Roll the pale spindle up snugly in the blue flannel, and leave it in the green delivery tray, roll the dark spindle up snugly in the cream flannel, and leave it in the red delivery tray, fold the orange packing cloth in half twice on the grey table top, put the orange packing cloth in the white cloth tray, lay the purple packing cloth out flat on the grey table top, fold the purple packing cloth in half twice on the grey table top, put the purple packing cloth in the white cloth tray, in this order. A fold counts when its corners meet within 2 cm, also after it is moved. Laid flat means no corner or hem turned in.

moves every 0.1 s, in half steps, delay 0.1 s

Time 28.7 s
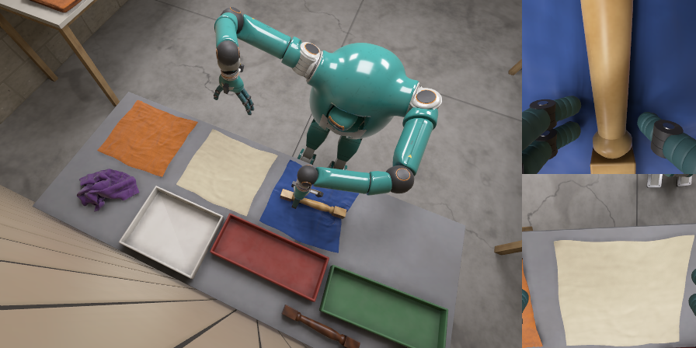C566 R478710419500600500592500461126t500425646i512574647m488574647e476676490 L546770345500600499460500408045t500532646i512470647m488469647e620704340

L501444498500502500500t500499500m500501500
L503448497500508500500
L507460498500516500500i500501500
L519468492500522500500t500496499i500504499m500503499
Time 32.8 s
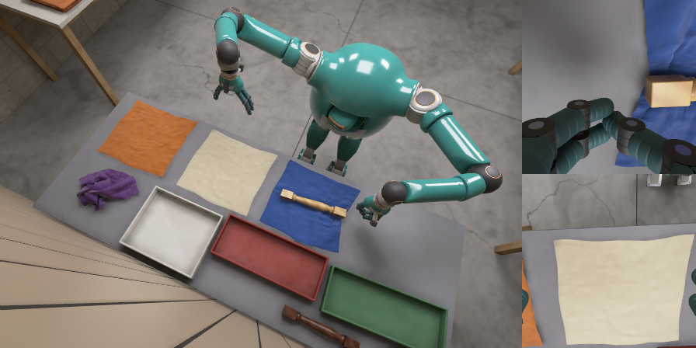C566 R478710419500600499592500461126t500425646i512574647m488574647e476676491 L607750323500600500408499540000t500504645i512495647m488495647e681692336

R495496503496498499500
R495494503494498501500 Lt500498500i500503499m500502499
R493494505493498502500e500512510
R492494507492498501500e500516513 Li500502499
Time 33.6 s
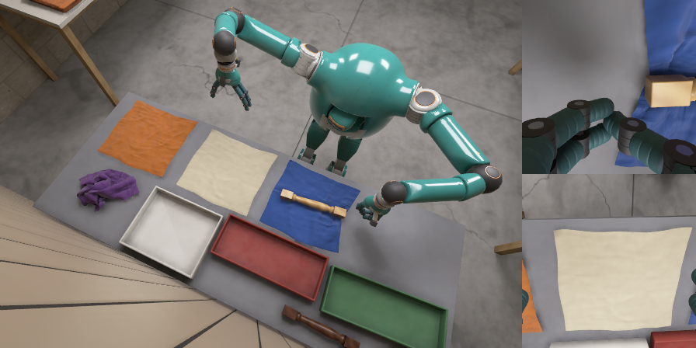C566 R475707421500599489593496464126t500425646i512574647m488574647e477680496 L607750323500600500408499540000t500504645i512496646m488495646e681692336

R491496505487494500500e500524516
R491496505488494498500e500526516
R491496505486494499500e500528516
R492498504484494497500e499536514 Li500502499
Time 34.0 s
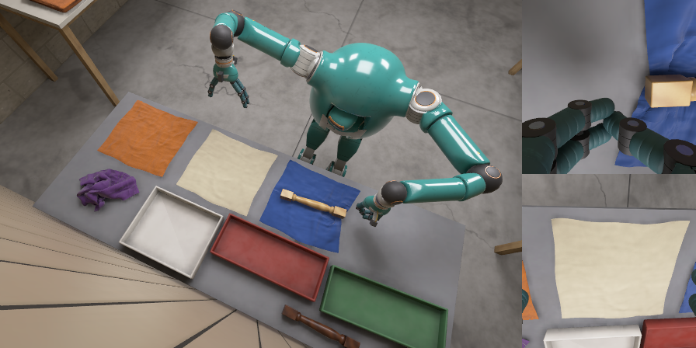C566 R473706422501598481595492468126t500425646i512574647m488574647e477685499 L607750323500600501408499540000t500504645i512496646m488495646e681692336

R493500502484492497500e498538512
R493504499484490497500e498540509
R494504498483490496500e496544502
R495504493483488496500e494550501
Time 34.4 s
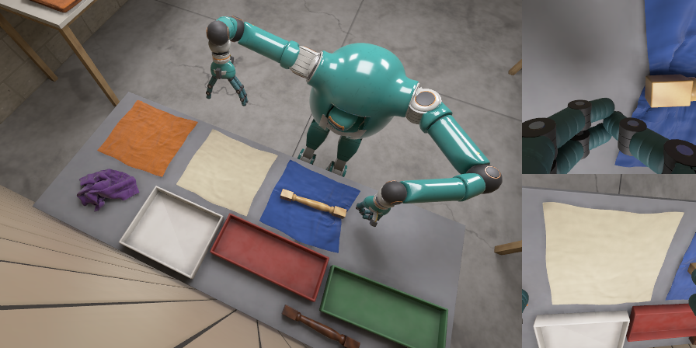C566 R472706422505595469596487476126t500425646i512574647m488574647e476692502 L607750323500600501408499540000t500504645i512496646m488495646e681692336

R496506489481486498500e494552495
R500506484480486496500e493550492
R504508480478484495500e494554485 Le500496500
R506504474478482495500e492556475
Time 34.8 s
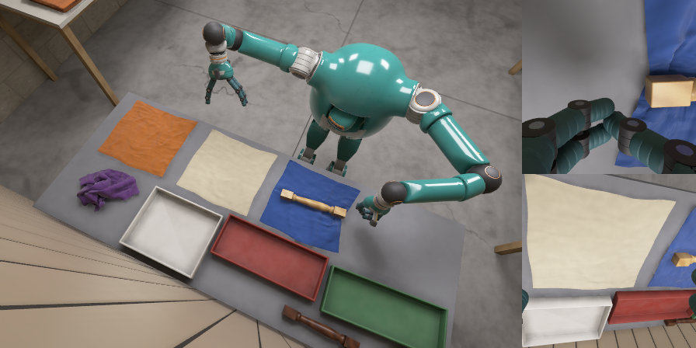C566 R471707420511589456597481488126t500425646i512574647m488574647e475703501 L607750323500600501408499540000t500504645i512496646m488495646e681692335

R510504469477480497500e493556471
R512506463477480497500e492556462
R517504457477478497500e491554454
R523500452476474498500e491554447
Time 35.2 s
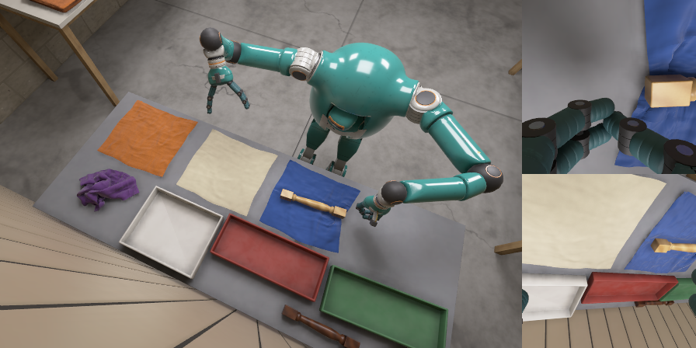C566 R474708412521580444597478506126t500425646i512574647m488574647e474715495 L607750323500600501408499540000t500504645i512496646m488495646e681691336

R527494447476472498500e492550440
R532490444474472500500e494546431
R539486439474470500500e495540427
R547482435473468501500e497536418
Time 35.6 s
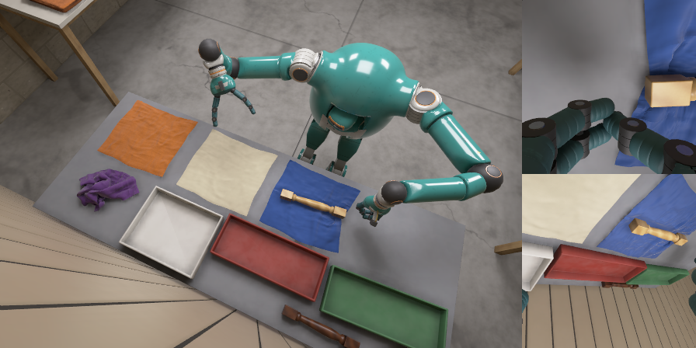C566 R481706400534569436594481529126t500425646i512574647m488574647e472726482 L607750323500600500408499540000t500504645i512496646m488495646e681691336

R553478435475466503500e499530412
R561474431475464503500e501520406
R571474428478464502500e505512401
R580478423483464502500e508502398
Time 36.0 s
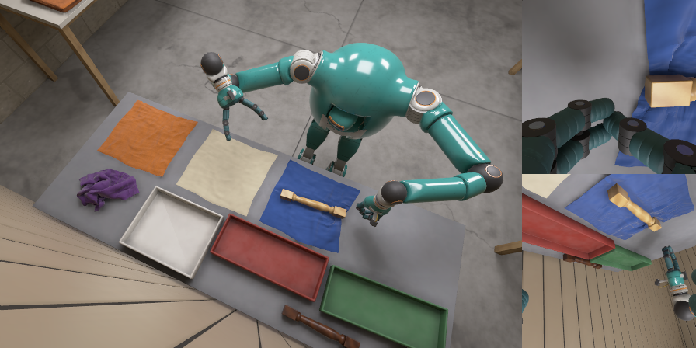C566 R491701388548559435585489552126t500425646i512574647m488574647e472732463 L607750323500600500408499540000t500504645i512496646m488495646e681691336

R588484422490464502500e512490399
R593494423497466503500e514484403
R592504428505470504500e515478414
R590514436510472503500e516476423
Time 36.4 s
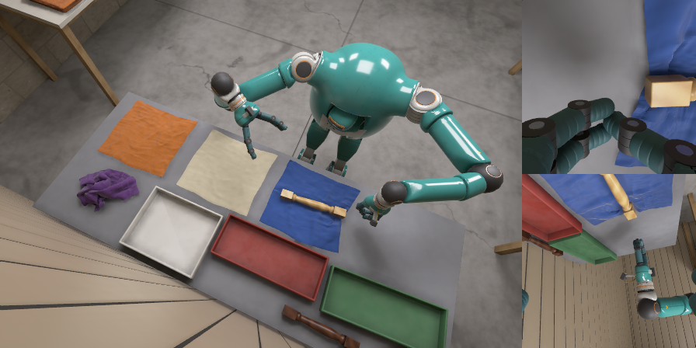C566 R513699369564556448566495575126t500425646i512574647m488574647e474730441 L607750323500600500408499540000t500504645i512496646m488495646e681691336

R589518444512474504500e518472430
R587524449512478507500e519472435
R586524454512480510500e521468439
R587528459513480513500e522464441
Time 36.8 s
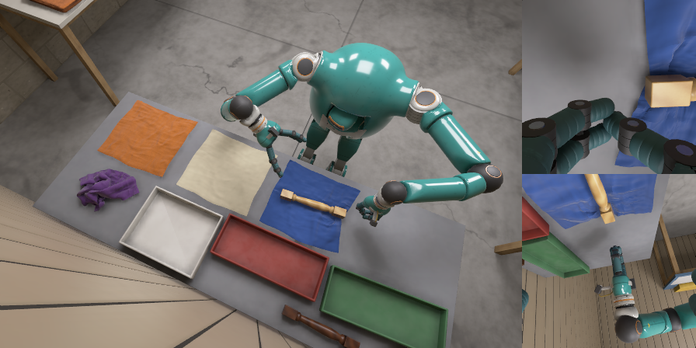C566 R532703358570563466551490585126t500425646i512574647m488574647e478724425 L607750323500600500408499540000t500504645i512496646m488495646e681691336

R582528466511482514500e524462445
R578532470510484516500e524462448
R571534475511484519500e525458453
R564538477511486519500e526458455
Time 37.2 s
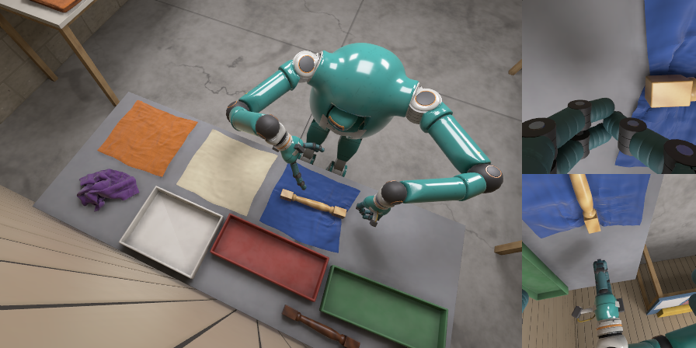C566 R549710351566573481540487591126t500425646i512574647m488574647e483716413 L607750323500600501408499540000t500504645i512496646m488495646e681691336

R559536481509488520500e527456460
R552540483508490522500e527458463
R544536487508492522500e526456467
R537540489508492522500e527458470
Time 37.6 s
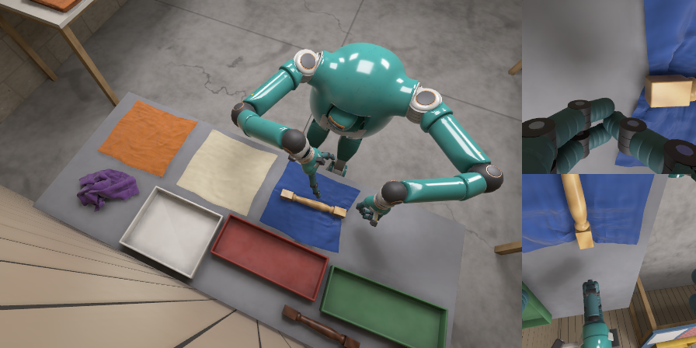C566 R561719347554584492534486593126t500425646i512574647m488574647e489707404 L607750323500600500408499540000t500504645i512496646m488495646e681691336

R532536490505492522500e527458473
R523536490504494524500e527460476
R515534491502496522500e524462480
R510530490502498522500e525460482
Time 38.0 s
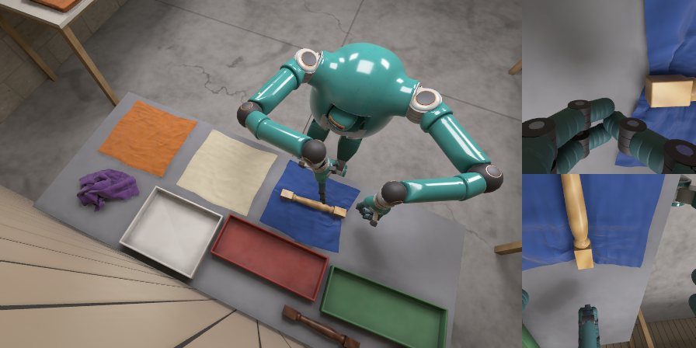C566 R567727345540592499531488594126t500425646i512574647m488574647e495698397 L607750323500600500408499540000t500504645i512496646m488495646e681691336

R506530489502498522500e523464485
R500528490501498521500e524462486
R495526491501500518500e518468491
R492520491501500518500e519468492
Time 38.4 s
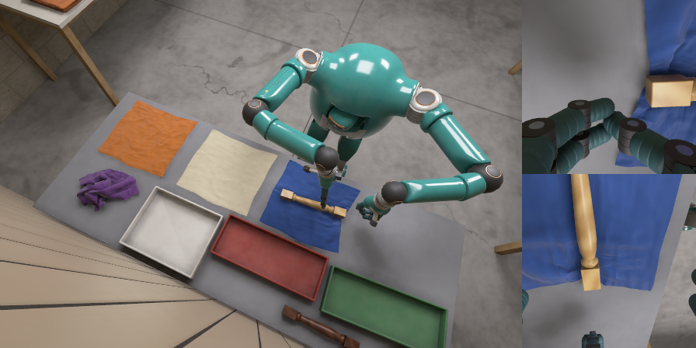C566 R567733343525597501532491594126t500425646i512574647m488574647e500690394 L607750323500600500408499540000t500504645i512496646m488495646e681691336

R491520492501500518500e520472491
R490514490499500517500e518472494
R489516491500500516500e518476494
R488510493500500513500e515474497
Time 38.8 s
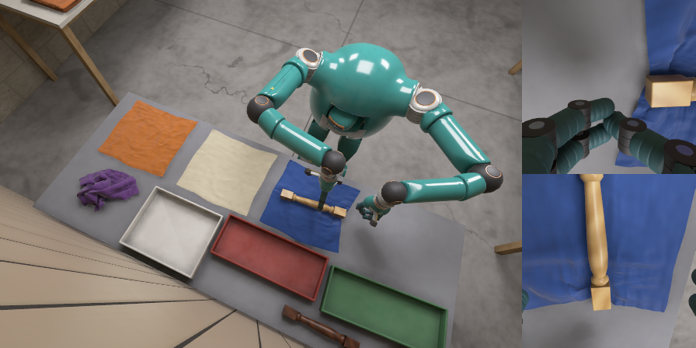C566 R565737341512599501533495594126t500425646i512574647m488574647e504684392 L607750323500600501408499540000t500504645i512496646m488495646e681691336

R488508493498502512500e511478499
R489508494498502512500e508486499
R489506494498500509500e508492496
R491502495499500507500e504490501
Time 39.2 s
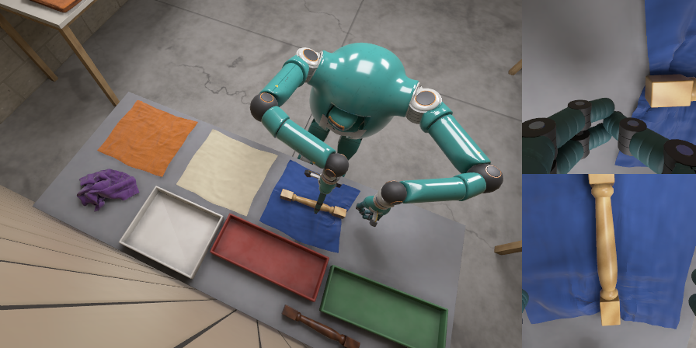C566 R562739340503600500534499594126t500425646i512574647m488574647e507679392 L607750323500600501408499540000t500504645i512496646m488495646e681691336

R493504497e507492498
R497500497499500504500
hold
hold
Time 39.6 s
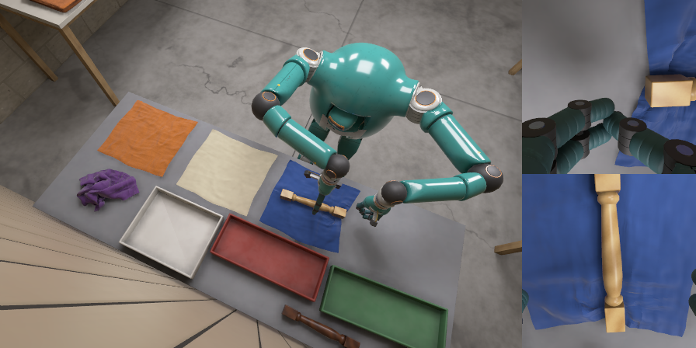C566 R560740339500600500534500594126t500425646i512574647m488574647e508677391 L607750323500600500408499540000t500504645i512496646m488495646e681691336

R500502500
R500504500t500503500i500497500m500497500
R500508500t500505502i500496501m500496501
R501512498t500503500i500498500m500497500
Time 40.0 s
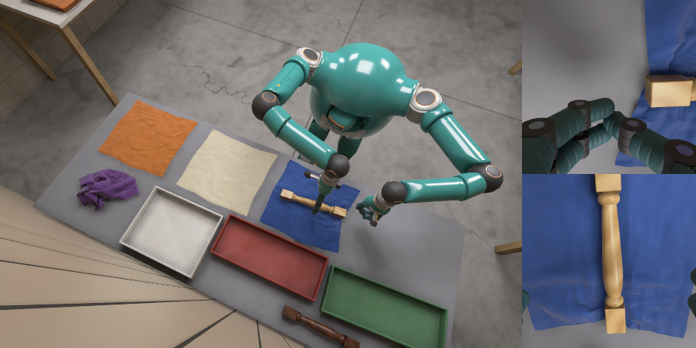C566 R560740339500600500534500594126t500427646i512572647m488572647e508678391 L607750323500600500408499540000t500504645i512496646m488495646e681691336

R503514500t500503501i500498501m500498501
R502514501t500511503i500491503m500492503
R500516500t500503499i500497499m500497499
R500516500
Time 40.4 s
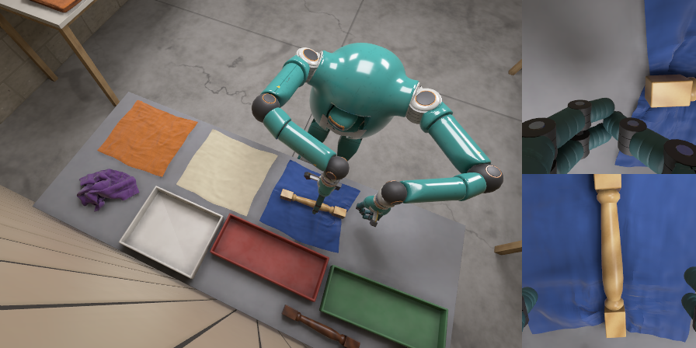C566 R561743339500600500534500594115t500434648i512566649m488567649e508679391 L607750323500600500408499540000t500504645i512496646m488495646e681691336

R501516498t500498498i500501498m500501498
R501516498t500501499i500498499m500498499
R501518498t500503500i500496500m500496500
R500516500t500504500i500496500m500496500
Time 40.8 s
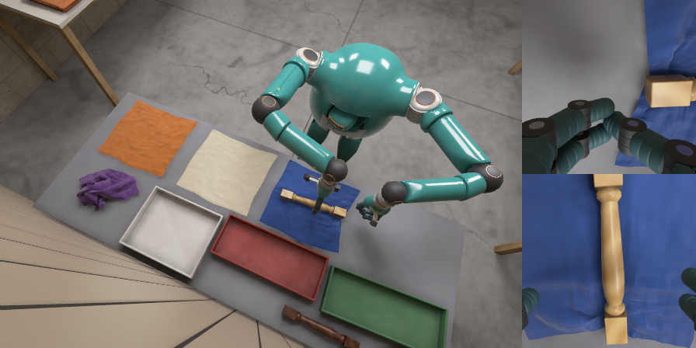C566 R561747339500600500534500594113t500434646i512565647m488564647e508681390 L607750323500600500408499540000t500504645i512496646m488495646e681691336

R502516501t500504500i500496500m500496500
R502518501t500507500i500496500m500496500
R501518498t500507500i500496500m500496500
R501518498i500495500m500495500
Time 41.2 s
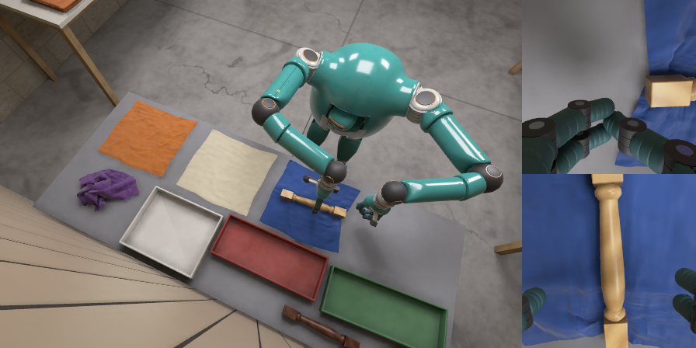C566 R561750339500600500534500594103t500440646i512560647m488560647e508683390 L607750323500600500408499540000t500504645i512496646m488495646e681691336

R500518500500500497500t500505500i500495500m500495500e497504500
R500518500i500495500m500495500
R500516500500500500500t500506500i500495500m500495500
R501518498t500504500i500495500m500495500
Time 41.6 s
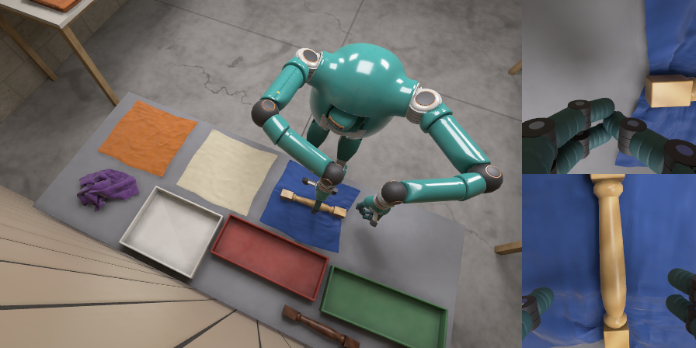C566 R561754339501600500534500594090t500447646i512554647m488554647e508685390 L607750323500600500408499540000t500504645i512496646m488495646e681691336

R501518498t500506500i500495500m500495500
R500518500t500503500i500495500m500495500
R499520502t500505500i500495500m500495500
R500520500i500495500m500495500
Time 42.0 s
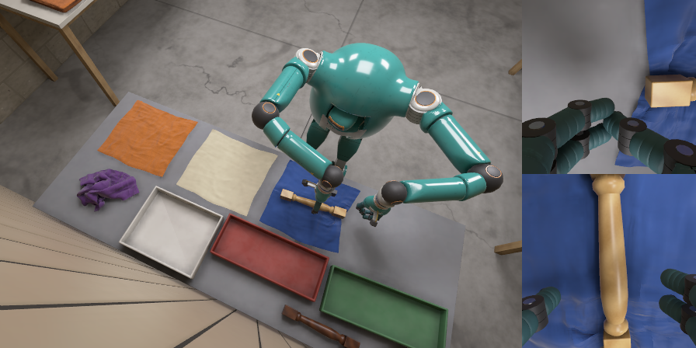C566 R561758338500600500534500594080t500452646i512549647m488549647e508687389 L607750323500600500408499540000t500504645i512496646m488495646e681691336

R500518500t500506499i500495500m500495500
R500518500i500495500m500495500
R500520500t500506500i500495500m500495500
R500520500i500495500m500495500
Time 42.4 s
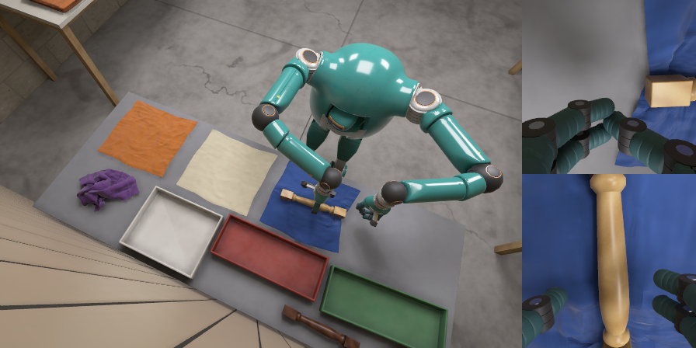C566 R561763339500600500534500594067t500458645i512543647m488542647e508689389 L607750323500600500408499540000t500504645i512496646m488495646e681691336

R500518500t500505500i500495500m500495500
R501518498t500505500i500495500m500495500
R501520498t500505500i500495500m500495500
R500522500t500505500i500495500m500495500
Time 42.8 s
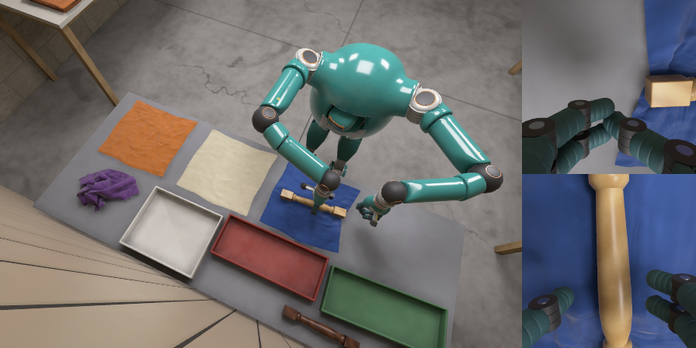C566 R561767338500600500534500594056t500464646i512537647m488537647e509692388 L607750323500600500408499540000t500504645i512496646m488495646e681691336

R500520500t500504500i500495500m500495500
R500516500t500504500i500495500m500495500
R500512500i500498500m500498500e503500500
R500508500t500509498i500494499m500494499
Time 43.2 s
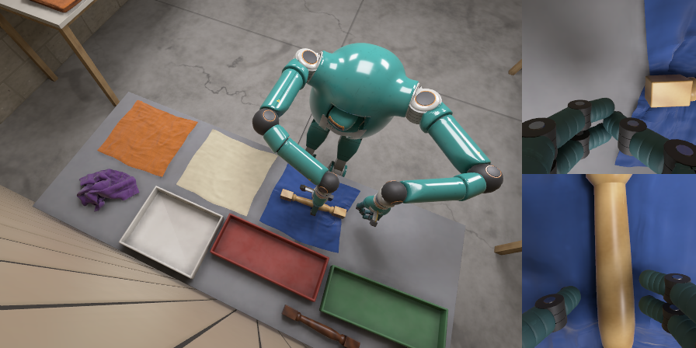C566 R561771338500600500533500594045t500469646i512532647m488531647e509694388 L607750323500600500408499540000t500504645i512496646m488495646e681691336

Rt500503499i500497499m500497499
Rt500499500i500499500m500499500
R500500500
hold
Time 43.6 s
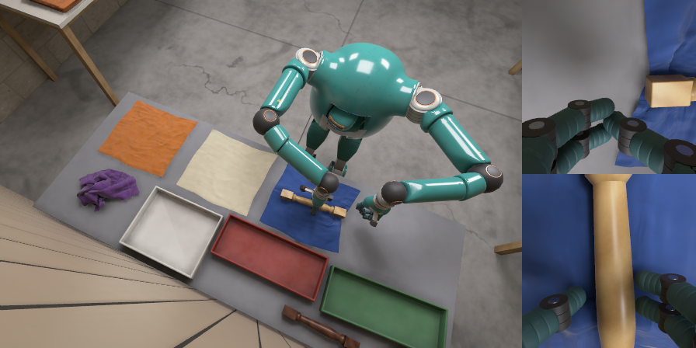C566 R561771338500600500533500594039t500472645i512529646m488528646e509694388 L607750323500600501408499540000t500504645i512496646m488495646e681691336

Rt500503500i500496500m500496500
Rt500507500i500493500m500493500
Rt500504499i500497499m500497499
Rt500508498i500495499m500494499
Rt500515495i500489497m500488497
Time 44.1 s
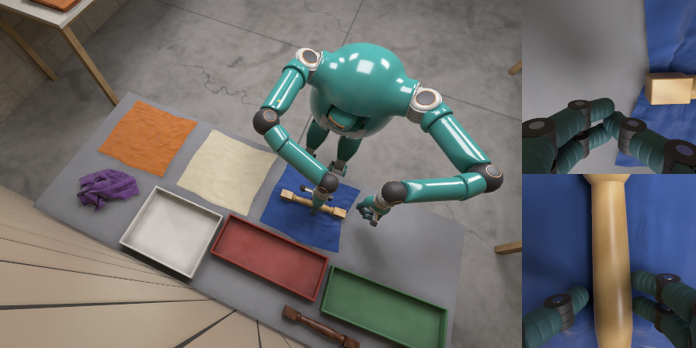C566 R561771339500600500533500594033t500475645i512525646m488525647e509694388 L607750323500600500408499540000t500504645i512496646m488495646e681691336

Ri500488497m500488497
Rt500512496i500489497m500488497
Rt500512496
hold
Rt500513496
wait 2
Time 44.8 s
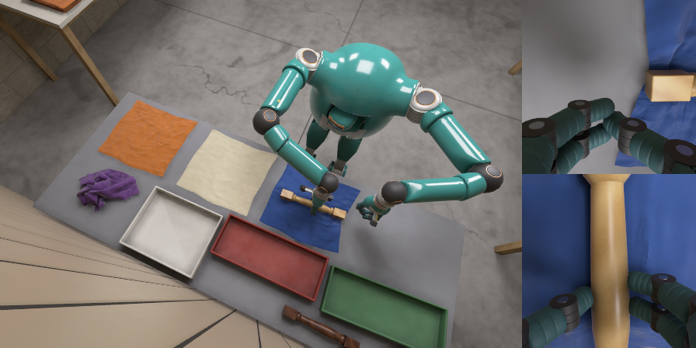C566 R561771339500600500534500594024t500480644i512521645m488522646e509694388 L607750323500600500408499540000t500504645i512496646m488495646e681691336

R500498500
R500496500
R500490500
R500486500
R500484500
R500482500
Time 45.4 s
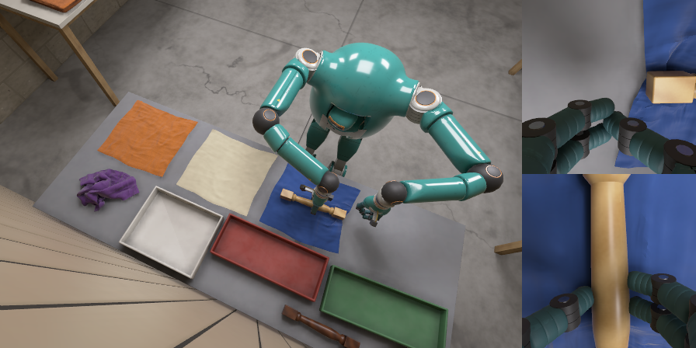C566 R561770339500600500534500594024t500480644i512521645m488522646e509693388 L607750323500600500408499540000t500504645i512496646m488495646e681691336

R500480500
R499480502
R499484502
R500486500
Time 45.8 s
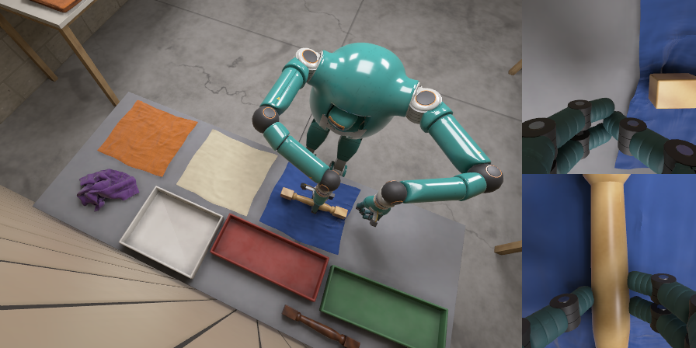C566 R561766339500600500534500594024t500480644i512521645m488522646e509691388 L607750323500600500408499540000t500504645i512496646m488495646e681691336

R500490500
R500492500
hold
hold
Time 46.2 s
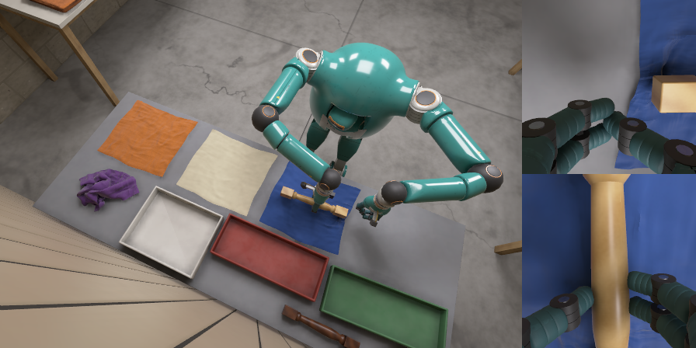C566 R561764339500600500534500594024t500480644i512521645m488522646e508690389 L607750323500600500408499540000t500504645i512496646m488495646e681691336

hold
R501496506500502500500 L494502501
R501494514 L486504501
R502490522500502500500 L476508501498500499500
R500488528500504500500 L470510499
